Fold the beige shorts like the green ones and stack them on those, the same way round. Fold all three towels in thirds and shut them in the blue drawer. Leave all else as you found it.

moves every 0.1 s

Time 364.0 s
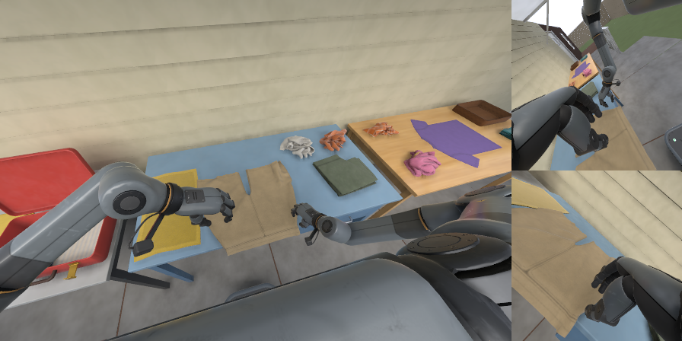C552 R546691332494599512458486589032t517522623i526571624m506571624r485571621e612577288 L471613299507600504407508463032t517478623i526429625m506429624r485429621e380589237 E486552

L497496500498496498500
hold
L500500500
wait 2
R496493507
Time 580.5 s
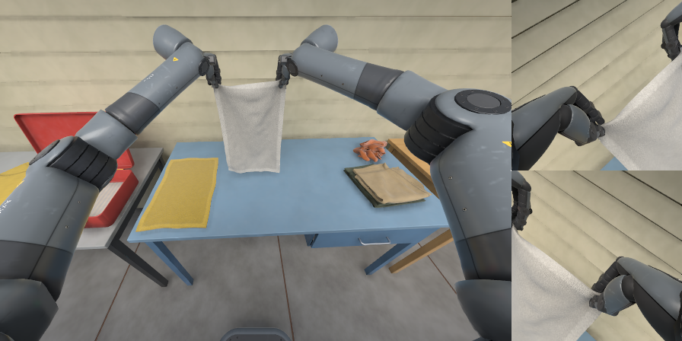C543 R520552431483591538475459588000t515537624i524550625m506550626r487548621e572535311 L458553427513591539486541410000t517462624i524446625m506448627r487453621e417554310 E500543

R499506488 L499506488
R499510481 L498510481
R498512476 L498511476
R499512473 L499513473
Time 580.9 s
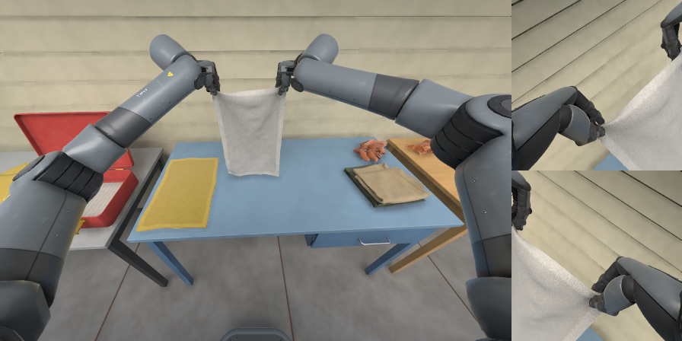C543 R519557423483591538476459588000t515537624i524550625m506550626r487548621e581535308 L458558419513591540486541410000t517462624i524446625m506448627r487453621e410560306 E500543

R500512473500500501500 L500512472
R501511473 L501512473500500499500
R501512473501500500500 L501512473
R500511473e521502486 L501511472501500500500
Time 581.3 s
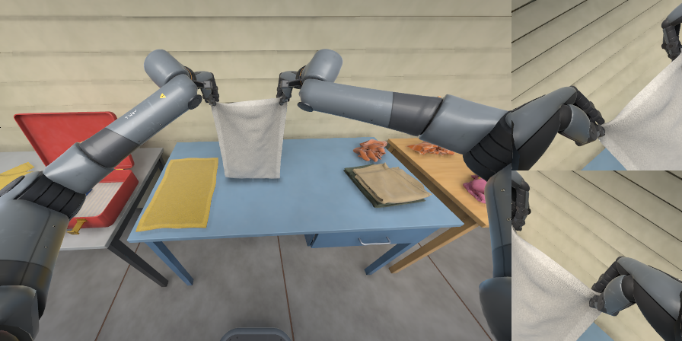C543 R520562411482590539476457587000t515537624i524550625m506550626r487548621e592538303 L458563407513590541487542410000t517462624i524446626m506448627r487453621e401566299 E500543

R500511472e519501486 L501511472
R501511472500500501500e518503486 L501511472e483507483
R502512473501500501500 L501512473500500500500e484505484
R502512474 L501513474
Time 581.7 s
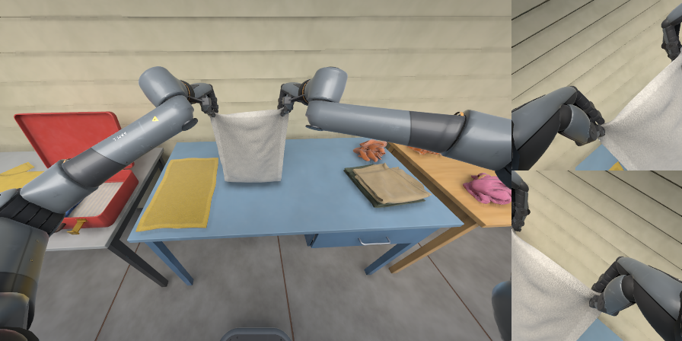C543 R520567399482589541477456587000t515537624i524550625m506550626r487548621e600539297 L459568395513590542487544411000t517462624i524446626m506448627r487453621e394570292 E500543

R501512474 L501513474500500500500
R501512474 L502513474
R501513474 L501513474
R501514474 L501513474
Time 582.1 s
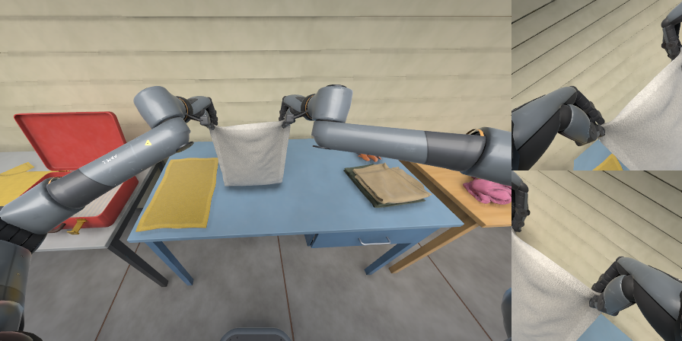C543 R521572388482589541477456587000t515537624i524550625m506550626r487548621e607541291 L459573384513590542487544411000t517462624i524446626m506448627r487453621e388573285 E500543

R501514474 L502514474
R501514474 L502514474
R501513474 L501514474
R501514475e510501487 L501515474
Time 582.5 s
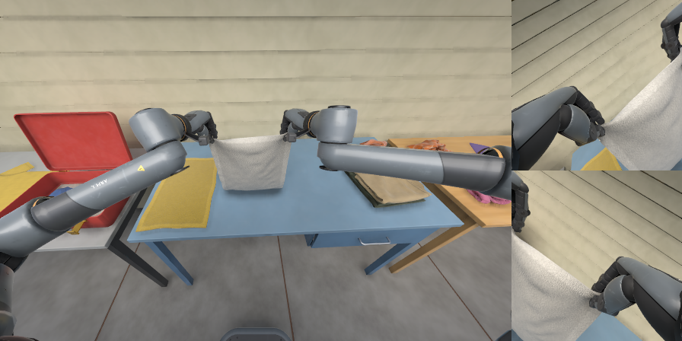C543 R521578376482589541477456587000t515537624i524550625m506550626r487548621e611544286 L460580373513590542487544411000t517462624i524446626m506448627r487453621e384576277 E500543

R501514476e508499488 L501514476
R501512480 L501511481
R501509485 L501509486
R501504493 L500505493
